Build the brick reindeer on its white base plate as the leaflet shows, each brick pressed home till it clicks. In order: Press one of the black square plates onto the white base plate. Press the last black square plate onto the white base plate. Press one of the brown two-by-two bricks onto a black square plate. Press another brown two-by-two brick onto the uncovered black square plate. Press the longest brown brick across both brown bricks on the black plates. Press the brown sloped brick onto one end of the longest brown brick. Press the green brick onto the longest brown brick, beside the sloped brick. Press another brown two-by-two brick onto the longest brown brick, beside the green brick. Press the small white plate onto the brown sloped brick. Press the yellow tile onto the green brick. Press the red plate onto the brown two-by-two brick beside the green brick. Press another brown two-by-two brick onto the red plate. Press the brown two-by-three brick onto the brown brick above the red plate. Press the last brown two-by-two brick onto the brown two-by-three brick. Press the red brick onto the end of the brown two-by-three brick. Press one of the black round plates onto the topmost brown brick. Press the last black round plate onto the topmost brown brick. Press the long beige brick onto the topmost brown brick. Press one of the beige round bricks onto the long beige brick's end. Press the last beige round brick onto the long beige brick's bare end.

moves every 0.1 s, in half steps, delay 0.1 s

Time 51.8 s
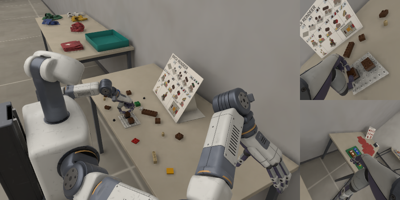C532 R572637362500600500581500441096t515488623i521606624m504606625r487607622l472604602e514614306 L460711543500600500408500460008t518471607i518439608m506456564r490457557l478458552e355669525

L497518499
L497524499t500497499i501506498
L497526499t500496498m500500499
L497524499t500495498i501507498
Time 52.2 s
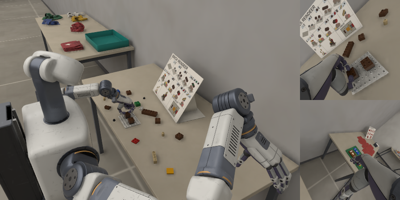C532 R572637362501600500581500441096t515488623i521606624m504606625r487607622l472604602e514614306 L460713543501600501408501460008t518471606i518439607m506456564r490457557l478458552e355670524

Lt500494498i501508497
Li502510497m500499499
Lt501493497l500500499
hold
Lt500493497r499499499
L499522498t500495498i501508498r500500499
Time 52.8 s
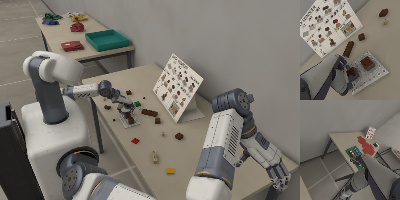C532 R571637362501600500581500441096t515488623i521606624m504606625r487607622l472604602e514614306 L460713543501600501408502460008t518470606i518438607m506455563r490457556l478458551e355670524

L499512498t500498499i500503499r500501500
L500502500t500501500i500499500r500500501e500490504
L500498500t500504500i500497500
L500494500t500506500i500495500
L500488500t499511501i498486500m500501505r500500503l501501503
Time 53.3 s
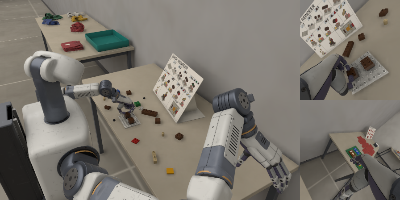C532 R572637362500600500581500441096t515488623i521606624m504606625r487607622l472604602e514614306 L460713543500600500408500460010t518471606i518438607m506455563r490457557l478458551e355669524

L503482501t499508501i499490500m500502507r500502506l500501503
L519476504500492500500t499505500i499493500m500502507r500501504l501502506
L534472507500482500500m500500506l500501504
L542480512500472500500m500500505r500500502l500500502
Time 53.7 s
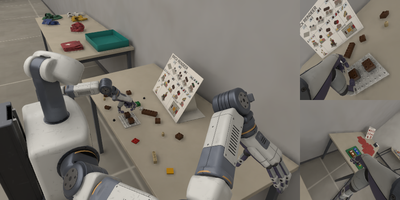C532 R572637362501600500581500441096t515488623i521606624m504606625r487607622l472604602e514614307 L461709543500600500409500459025t517481607i517426607m506457569r490459561l478460554e356667526

L543492514500466500500l500500502e555520521
L549498516500462500500r500500502
L558500513500456500500r500500502
L566502515500452500500l501500502
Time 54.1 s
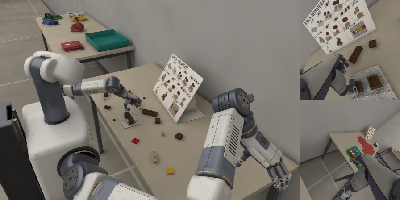C532 R572637362500600500581500441096t515488623i521606624m504606625r487607622l472604602e514614307 L470707546500600500421500439025t517481606i517425607m506457574r490459563l478460557e368669531

L570504515502450499500
L571506517502452499500r500501501
L566510515501458502500l500501501
L556516512501466502500r500501501
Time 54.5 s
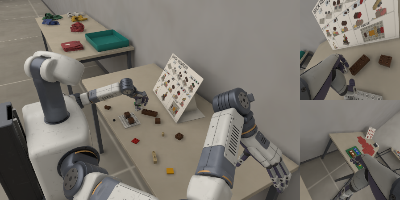C532 R572637362500600500581500441096t515488623i521606624m504606625r487607622l472604602e514614307 L484707549500600500447500415025t517481606i517425607m506457574r490459565l479460559e391684530

L539522509502480499500
L522524505
L508518503
L501512502500500500500
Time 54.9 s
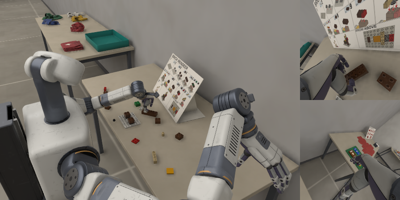C532 R572637362500600500581500441096t515488623i521606624m504606625r487607622l472604602e514614307 L493711551500600500461500408025t517481606i517425607m506457574r490460566l478461560e403689527

L500506500
L500504500
hold
L500500500
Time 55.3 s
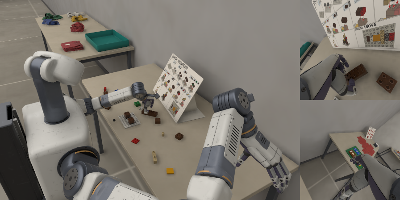C532 R572637362500600500581500441096t515488623i521606624m504606625r487607622l472604602e514614307 L493713551500600500461500408025t517481606i517425607m506457574r490460566l478461560e403689526

hold
hold
L500510500t500495500i500505500
L500518500
L499516498t500496500
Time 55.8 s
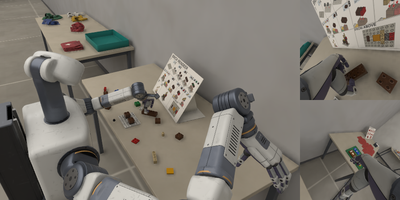C532 R572637362500600500581500441096t515488623i521606624m504606625r487607622l472604602e514614307 L493713551500600500461500408024t517481606i517426607m506457574r490460566l478461560e403690526

Li500505500
L500502500
Lt500498500i500505500
Lt501497500i501505500
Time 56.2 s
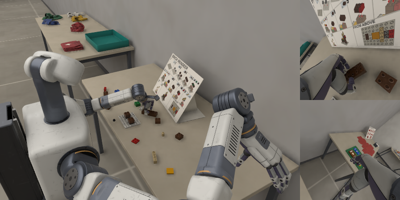C532 R572637362500600500581500441096t515488623i521606624m504606625r487607622l472604602e514614307 L493715551500600500461500408016t517476606i517433607m506457574r490460566l478461560e403690526

Lt501496500
Lt501496500i501505500
Lt500496500i500505500
Lt500497500
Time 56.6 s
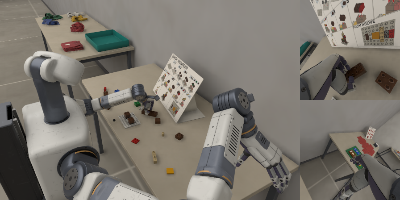C532 R572637362500600500581500441096t515488623i521606624m504606625r487607622l472604602e514614307 L493716551500600500461500408010t518473606i518438607m506457574r490460566l478461560e403690526

Lt500501500i499500500
Lt500498498i500503498m500500499r500500499l500499499
Lt500494497i501506497m500500497r500500497l501500497
Lt501492497i502508496
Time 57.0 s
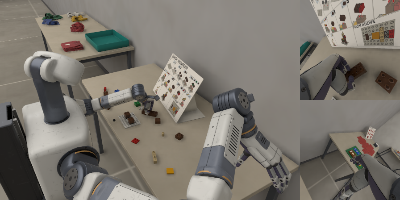C532 R572637362500600500581500441096t515488623i521606624m504606625r487607622l472604602e514614307 L493716551500600500461500408008t517472607i518439608m506457574r490460566l478461560e403690526

Lm500500497r500500497l501499497
Lt501491496i502510495m500500497r500500497l501499497
Lt500493497i501509496m500500497
Lt500496497i501507497m500500497r500500497l500500498
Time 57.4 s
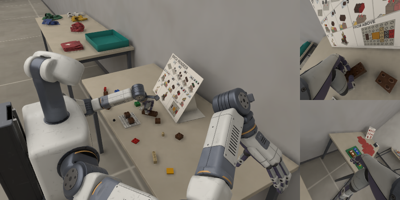C532 R572637362500600500581500441096t515488623i521606624m504606625r487607622l472604602e514614307 L493715551500600500461500408007t518470607i519439608m507456570r490460562l479460556e403690526

Lt500497498i501506498m500500497r500500497l500500498
Lm500500497l500500498
L500500500i501506497m500500497r500499498l500499498
L500494500t500496498i501507497m500499498
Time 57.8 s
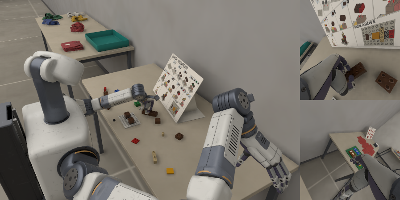C532 R572637362500600500581500441096t515488623i521606624m504606625r487607622l472604602e514614307 L493715551500600500461500408007t518470607i518439609m507456566r490460559l479460553e403690526

L497486499t500496497m500499498l500499499
L489470494500506500500t500495497r499499499l500499499
L476458486500514500500i501507496
L458458479500528500500i501508496m500500499l500499499
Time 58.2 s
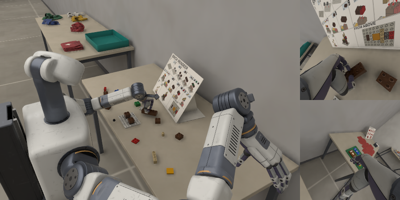C532 R572637362500600500581500441096t515488623i521606624m504606625r487607622l472604602e514614307 L492712551500600500460500408008t518470607i518439609m507455564r490459557l478459552e402689527

L444464472500542500500r500499499
L439470470500550500500t500494497e399450519
L437476467498552501500t500494496i502509495r500499499e395436516
L437482467498550501500t500493496i502510495
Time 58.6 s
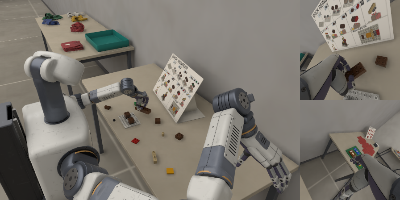C532 R572637362500600500581500441096t515488623i521606624m504606625r487607622l472604602e514614307 L482705545500600501437501422008t518470607i518439609m507455563r490458556l478458551e387682530

L437486467498548501500t500492495i502511494
L442490469499542498500e410414498
L452496471499536498500e428452486
L462508479498524501500e454494479
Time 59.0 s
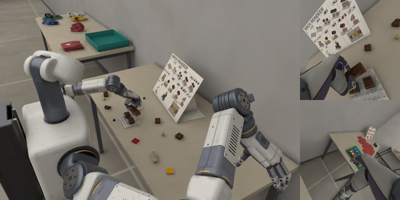C532 R572637362500600500581500441096t515488623i521606624m504606625r487607622l472604602e514614306 L469702539500600501415500448007t518470607i518439609m507455563r490457556l478458551e366666531

L473518488498510501500e471518478
L486520493
L495514498500500500500
L500508500
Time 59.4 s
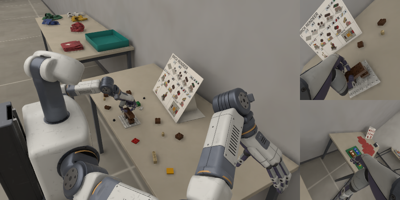C532 R572637362500600500581500441096t515488623i521606624m504606625r487607622l472604602e514614306 L463704535500600500410500457007t518470607i518439609m507455563r490457556l478458551e359666528

hold
hold
hold
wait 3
L499502503500504500500
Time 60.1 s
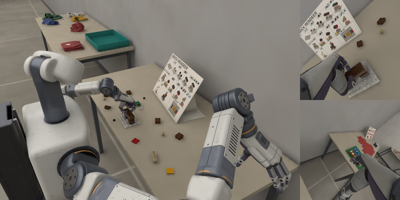C532 R572637362500600500581500441096t515488623i521606624m504606625r487607622l472604602e514614306 L463705535500600500410500457007t518470607i518439609m507455563r490457556l478458551e359667527

L499504503500508500500
L499504503500508500500
L500502500
L500502500
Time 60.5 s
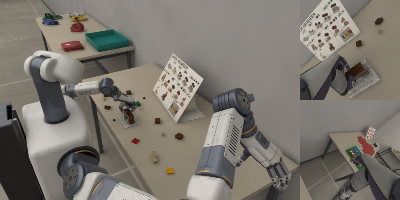C532 R572637362500600500581500441096t515488623i521606624m504606625r487607622l472604602e514614306 L463706536500600500408500461007t518470607i518439609m507455563r490457556l478458551e358667527

L500506500
L500516500
L497524499
L497534497
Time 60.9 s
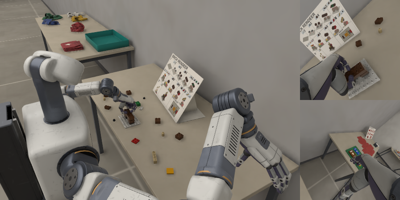C532 R572637362501600500581500441096t515488623i521606624m504606625r487607622l472604602e514614307 L463707536501600501408501461007t518470607i518439609m507455563r490457556l478458551e358667527

L495542498
L495538498
hold
L497534499
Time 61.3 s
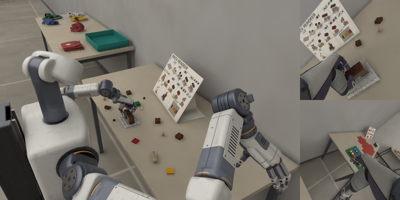C532 R571637362501600500581500441096t515488623i521606624m504606625r487607622l472604602e514614306 L463708536502600501408502461008t518469605i518437607m507455563r490457556l478458551e357669526

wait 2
L498518501t500496499i501506499
L500502500t500499500i500501500
L500498500t500503500i500498500
L500496500t500505501i500495500
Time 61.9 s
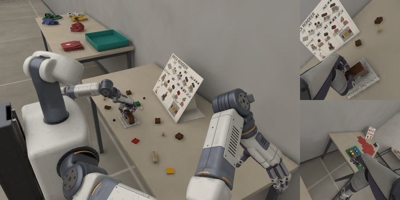C532 R572638362500600500580500441096t515488623i521606624m504606625r487607622l472604602e514614306 L463708536501600500408501461008t518469606i518438607m507455563r490457556l478458551e357669526

L500488500t499510500i499489500m500501503r500501502l500501501
L498480501500498500500t499509501m500500506r500503503l501502505
L489476509500488500500t499506500m500500507r500502506l500501503
L479476518500476500500m500500506r500501504l501502506
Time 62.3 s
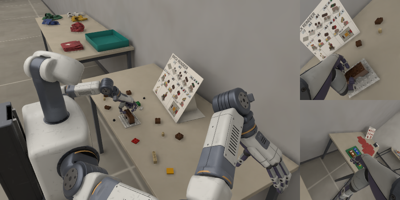C532 R572637362501600500581500441096t515488623i521606624m504606625r487607622l472604602e514614306 L463706536500600500408500461021t517478606i517428607m507456566r490459558l478459552e358667527

L473482523500460500500m500500505
L472490526500448500500m500501504r500500502
L472496526500442500500r500500502l500500502
L472498526501442502500r500500502
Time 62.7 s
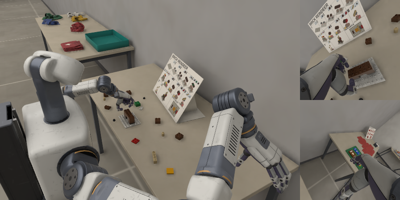C532 R572637362501600500581500441096t515488623i521606624m504606625r487607622l472604602e514614306 L458702540500600500421500438024t517480606i517426607m507456573r490460562l479461558e356670525

L473500523501442502500r500500502e510494509
L473498523500440500500r500500502e515490513
L471500524500440500500r500500502
L472500526501442502500
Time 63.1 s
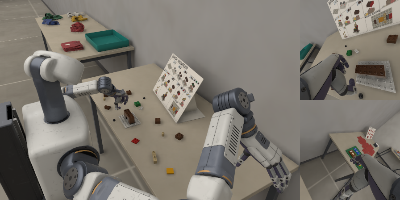C532 R572637362500600500581500441096t515488623i521606624m504606625r487607622l472604602e514614306 L452701545500600500453500412023t517480606i517426607m507457574r490460565l478461559e358670526

L472500526501442502500
L471502524500442500500e525500511
L473502523500440500500e522480519
L473502523500442500500e519458524
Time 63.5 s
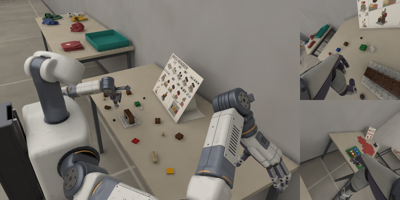C532 R572637362500600500581500441096t515488623i521606624m504606625r487607622l472604602e514614307 L446702550500600500494500400023t517480606i517426607m507457574r490460566l478461559e362670528

L472502526501442502500e519454524
L469504525498442501500e519466518
L470502526498442501500e520476515
L472504526500442500500e516464517
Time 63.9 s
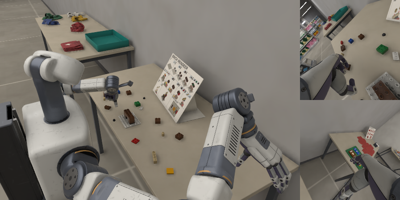C532 R572637362500600500581500441096t515488623i521606624m504606625r487607622l472604602e514613306 L440702555500600500536500407023t517480606i517426607m507457574r490460566l478461559e366662533

L474504525500446500500e514448518
L473504523500450500500e515446515
L471506524500448500500e514458511
L469510525500446500500e513466510
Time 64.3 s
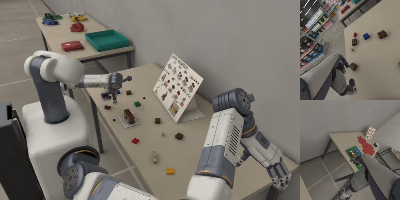C532 R572637362500600500581500441096t515488623i521606624m504606625r487607622l472604602e514614306 L435703560500600500569500427023t517480606i517426607m507457574r490460566l478461559e369653536

L466516528500450500500e510474507
L467524530500458500500
L472530526498472501500
L480536515498486501500
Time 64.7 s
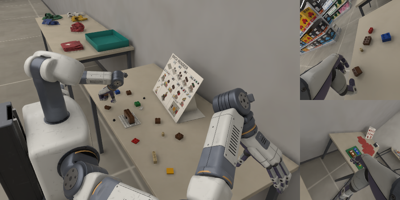C532 R572637362500600500581500441096t515488623i521606624m504606625r487607622l472604602e514614307 L428706566501600500590500456023t517480606i517426607m507457574r490460566l478461559e371648537

L490532507
L497522503
L501512502
hold
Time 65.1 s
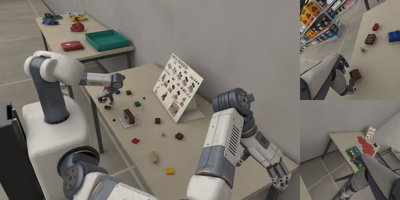C532 R572637362500600500581500441096t515488623i521606624m504606625r487607622l472604602e514614307 L425712568500600500592500462023t517480606i517426607m507457574r490460566l478461559e371649537

L499502498
hold
hold
hold
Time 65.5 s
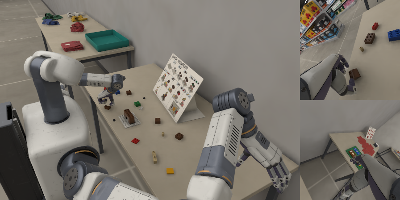C532 R572637362500600500581500441096t515488623i521606624m504606625r487607622l472604602e514614307 L425713568500600500592500462023t517480606i517426607m507457574r490460566l478461559e371649537

L498512501501498502500t500496500i500504501
L497522499
L497520499500498500500i500505500
Lt500497500i500505500
L500502500t500497500i500505500
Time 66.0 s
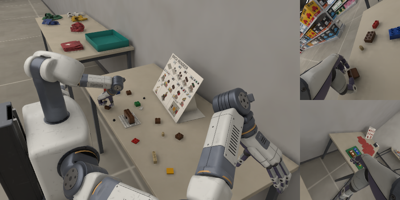C532 R572637362500600500581500441096t515488623i521606624m504606625r487607622l472604602e514614307 L425716568500600500593500463018t517477606i517430608m507457574r490460566l478461559e372650537

Li501505500
Lt500500499i500502499
Lt500495498i501507497m500500498r500500498l501500499
Lt501489496i502511494m500500497r500500497l501500497
